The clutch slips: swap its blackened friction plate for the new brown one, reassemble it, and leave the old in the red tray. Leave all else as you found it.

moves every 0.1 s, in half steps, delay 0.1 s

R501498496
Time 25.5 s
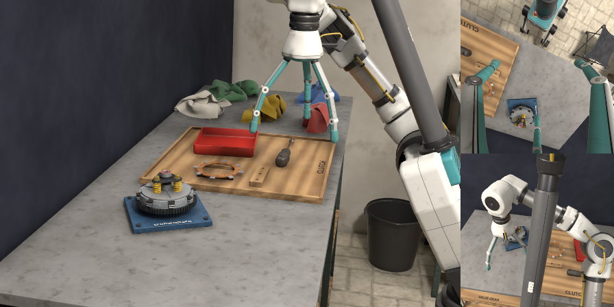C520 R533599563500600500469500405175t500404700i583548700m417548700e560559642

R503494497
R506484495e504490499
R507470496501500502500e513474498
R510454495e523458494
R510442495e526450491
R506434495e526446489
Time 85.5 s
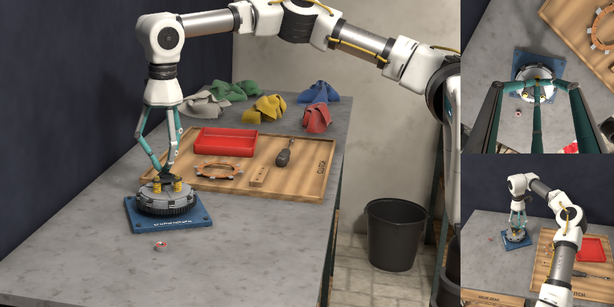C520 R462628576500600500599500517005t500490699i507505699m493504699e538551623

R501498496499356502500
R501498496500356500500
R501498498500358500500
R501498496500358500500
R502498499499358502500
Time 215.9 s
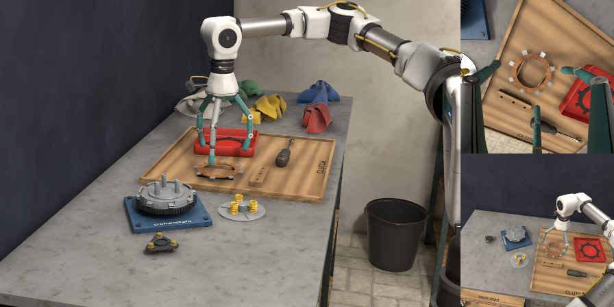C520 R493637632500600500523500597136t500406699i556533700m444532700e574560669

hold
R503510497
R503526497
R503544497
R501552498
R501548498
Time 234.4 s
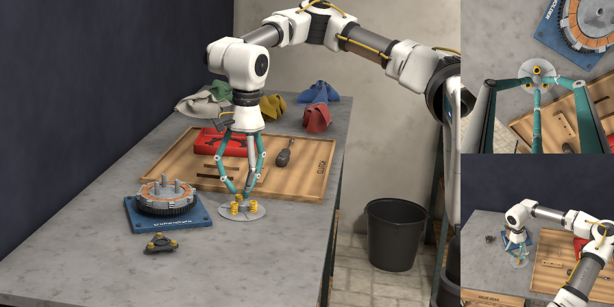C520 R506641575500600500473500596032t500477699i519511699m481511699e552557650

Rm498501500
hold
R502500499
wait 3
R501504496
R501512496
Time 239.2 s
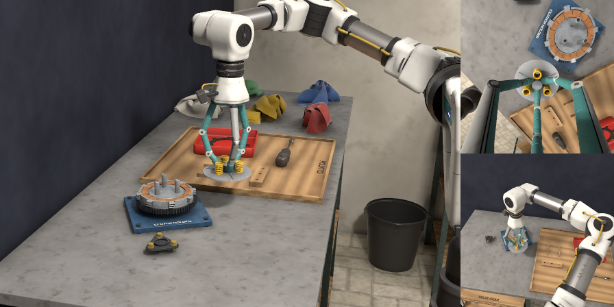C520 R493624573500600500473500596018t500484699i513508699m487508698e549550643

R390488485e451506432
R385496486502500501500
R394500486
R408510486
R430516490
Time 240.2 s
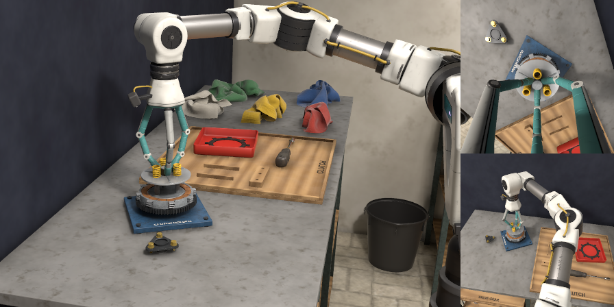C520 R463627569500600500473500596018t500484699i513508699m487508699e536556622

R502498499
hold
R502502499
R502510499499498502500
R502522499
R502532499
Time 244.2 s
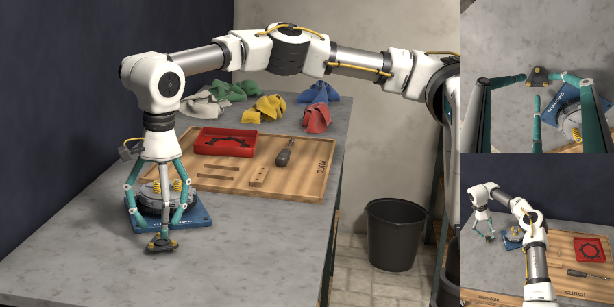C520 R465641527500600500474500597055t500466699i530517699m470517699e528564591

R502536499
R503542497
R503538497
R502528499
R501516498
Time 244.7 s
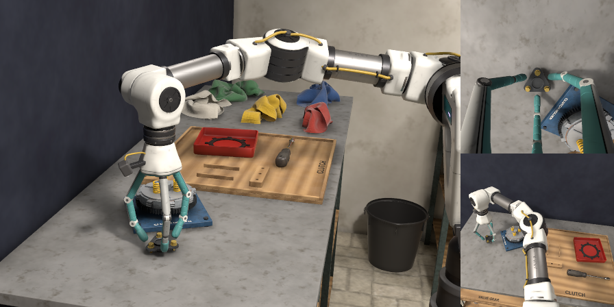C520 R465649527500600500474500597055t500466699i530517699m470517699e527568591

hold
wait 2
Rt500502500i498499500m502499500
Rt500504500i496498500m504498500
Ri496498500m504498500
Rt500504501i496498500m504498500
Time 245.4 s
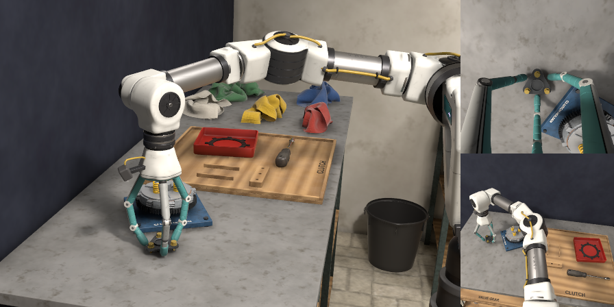C520 R465650527500600500474500597049t500469699i527515699m473516699e527568591

R502498499t500504501i496498500m504498500
Rt500504500i496498500m504498500
Rt500506500i496498500m504497500
Rt500504499i496498499m503498499
Rt500507498i491494497m509495497
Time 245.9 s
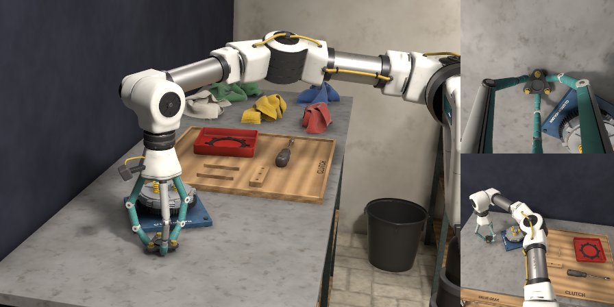C520 R465650527500600500474500597041t500474700i523514700m476514700e527568591

Rt500511496i486491495m514491495
Rm514491496
Ri486492496
hold
Rm514492496
R502496499
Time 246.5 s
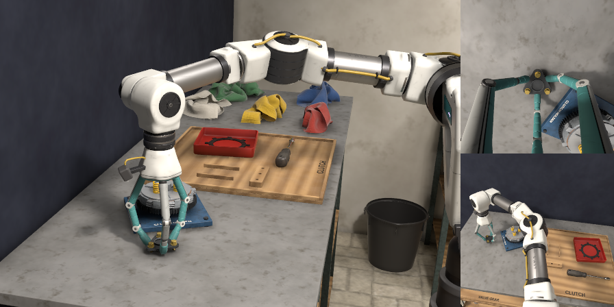C520 R465650528500600500474500597039t500475699i522513699m477514699e527568591

R502488499
R502476499
R502456499
R502440499
R501424504
R501416513
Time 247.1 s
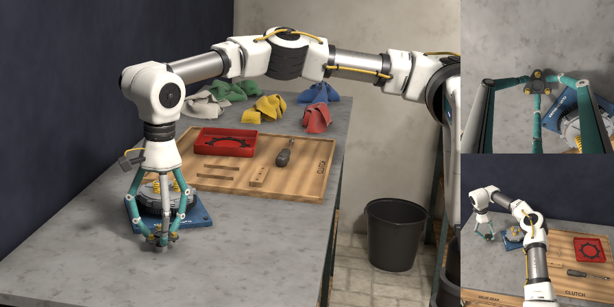C520 R465643528500600500474500597039t500475699i522513699m477514699e528564592

R500416527
R502420542
R503432563
R501446582
R500466600
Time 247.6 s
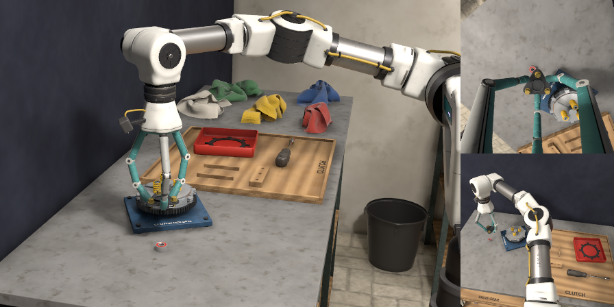C520 R464627536500600500474500597039t500475699i522513699m477514699e530556600

R500482608
R501494613e520496581
R500500608e522498575
R501508598500498500500
R500516579
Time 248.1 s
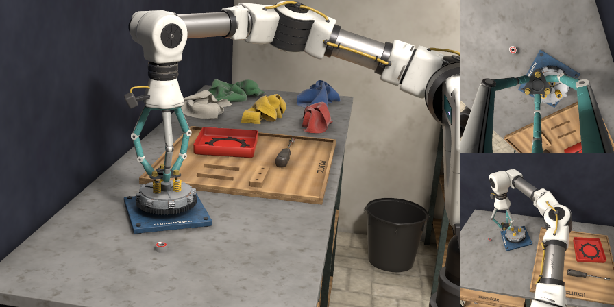C520 R464624560500600500474500597039t500475699i522513699m477514699e534554617

R500520552
R502520528
hold
hold
R501500498502500501500
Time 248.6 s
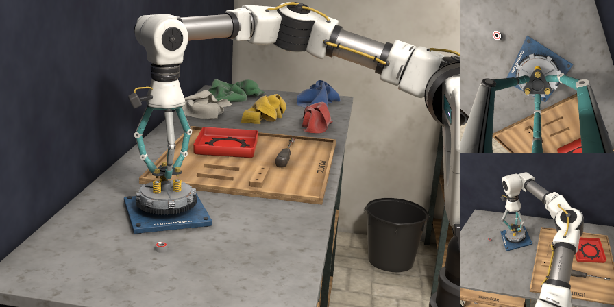C520 R463628569500600499473501596039t500475699i522513699m477514699e536556623

hold
hold
hold
R503498497t500509498m515492495
R502498494502498501500
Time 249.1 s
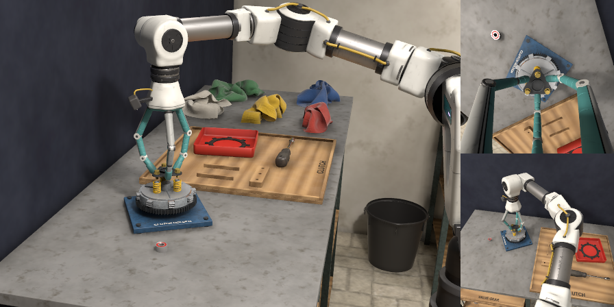C520 R463628569500600500473500596039t500475699i522513699m477514699e536556622

hold
R502500494
R501502496
R502504499
R502506499
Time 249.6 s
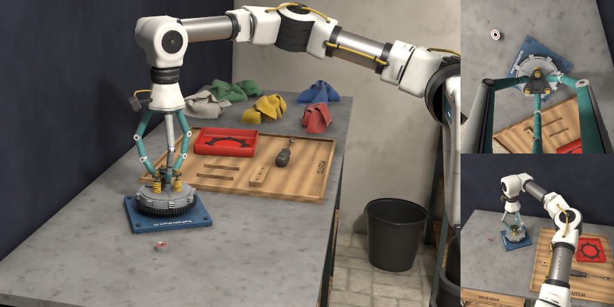C520 R463629569500600501472499596039t500475699i523513699m478514699e535556622

R502504499
R503502497
Ri485492495m513492496
hold
hold
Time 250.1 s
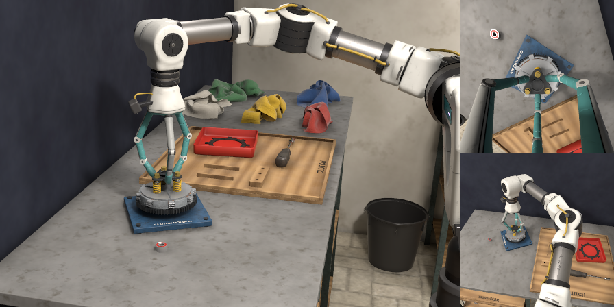C520 R463630569500600501472499596039t500475699i522513699m477514699e535557622

hold
hold
hold
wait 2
R502498499
R502502499500502500500
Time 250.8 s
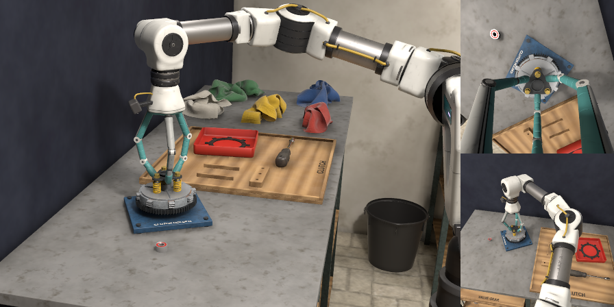C520 R463630569500600501472499596039t500475699i522513699m477514699e535557622

R502506499
R502508499
hold
hold
hold
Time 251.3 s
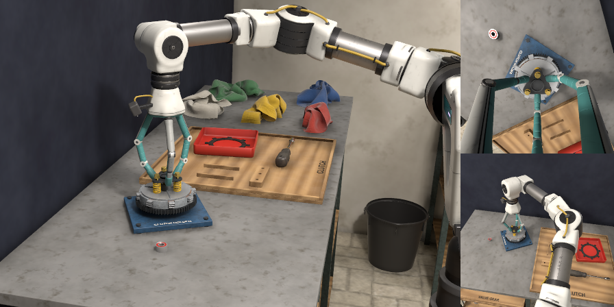C520 R463632569500600501473499596040t500474699i523513699m477514699e535558622

Rt500507499i489494497m511494497
R502496499t500502499i496498499m504498499
Rt500499500i501500500m499500500
Rt500499500i501501500m499501500
R501494496t500499500i501501500m499501500
R501490496t500498500i502501500m498501500
R501478496500490500500t500498500m498501500
R502466499500478500500
R501458502500450500500t500498500i501501500
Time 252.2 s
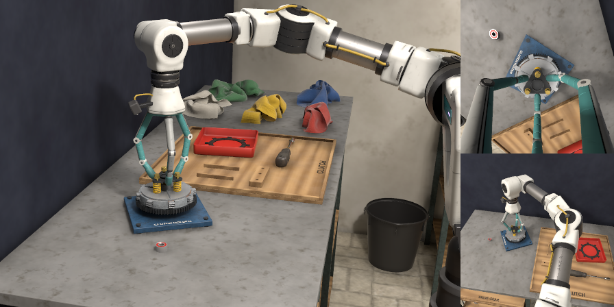C520 R463630569500600501470499595047t500471699i526515699m474516699e535556622

R500458508500424500500i501501500
R497470516500398500500
R496484522500384500500i501500500
R495496526500378500500
R495498524500386500500m499500500
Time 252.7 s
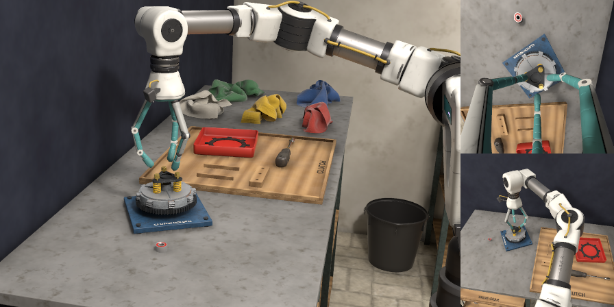C520 R463623572500600500419500559049t500469699i527516699m474516699e536557624

R497498518500412500500e500508506
R499496510500442500500e499504502
Re499498498
R502498501500488500500
R501498498
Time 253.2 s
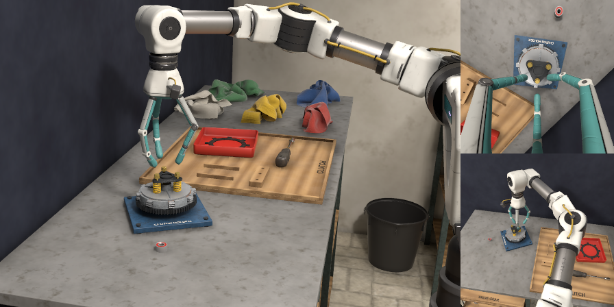C520 R462624576500600500401500511049t500469699i527516699m473516699e537557625

hold
hold
R503500497500508500500t500502500i498499500m502499500
R503502497500514500500t500508500i493496500m506496500
R502502499500518500500t500511500i490494500m509494500
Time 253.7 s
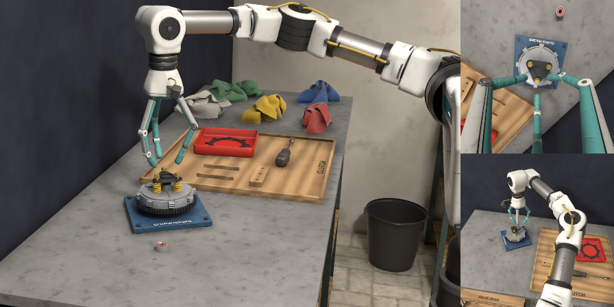C520 R462624576500600499401500513043t500472699i524514699m475514699e537557625

R501502498502518501500t500511500i490494500m509494500
R501502498502520501500t500501500i496498500m505497500
R503502497500520500500t500504499i495497498m505498499
R503500497500520500500t500502500i498499500m501500500
R502502499500518500500t500504501i497499501m503499501
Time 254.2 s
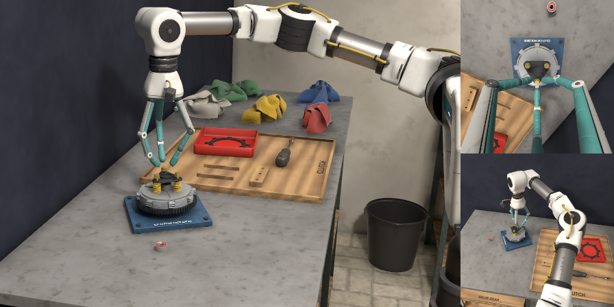C520 R462625576500600500404500527020t500483699i514508698m485509699e537557625

R502502499500518500500t500499501i501501501m499500501
R501502496500518500500t500504498i495497498m506496498
R503502497500520500500t500502500i499499500m502499500
R503502497500518500500t500504499i496497499m504498499
R503508497500512500500t500506499i493496498m507496498
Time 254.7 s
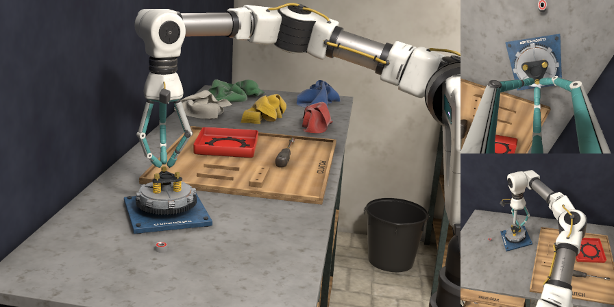C520 R462626576500600500409500541013t500486699i511506699m489507699e536557625

R502514499t500499501i502501501m499501501
R501514498
Rt500496501
hold
R503498497
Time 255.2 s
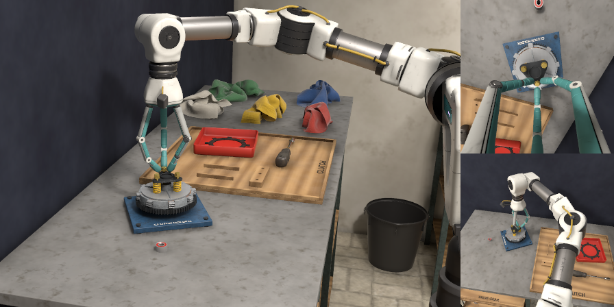C520 R462628576500600500410500543016t500485699i513507700m488507700e536558626

hold
Rt500503500i497498500m503498500
Rt500505500i495497500m505497500
R501500498
Rt500505500i495497500m505497500
R503500497500508500500t500501500i499500499m500500499
R503500497500550500500t500504498i493496497m507496497
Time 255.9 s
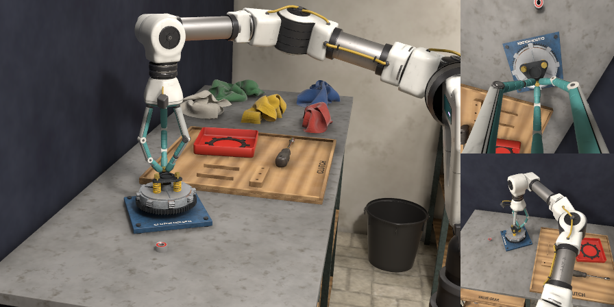C520 R462628576500600500410500543008t500490700i509505700m491505700e536558626

R503500497500598500500t500509496i487493494m513493494
R501498498500634500500t500512496i483490493m517490493
R502498499500648500500t500511496i483492493m516489493
R501498498500650500500m515489493e500488494
R502498499501650498500i483493493
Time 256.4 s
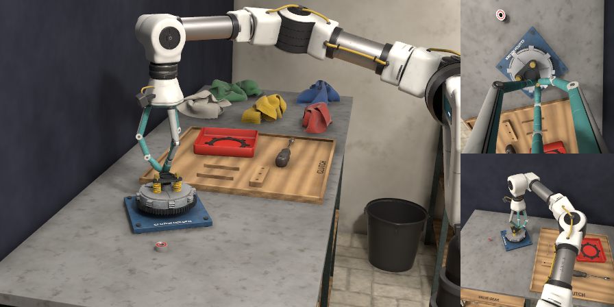C520 R462628576500600500466500594005t500492699i509504699m493505699e537557625

R503498497501650498500
R502498499500652500500
R502498499502652501500
R502498499502652501500
R503498497500652500500
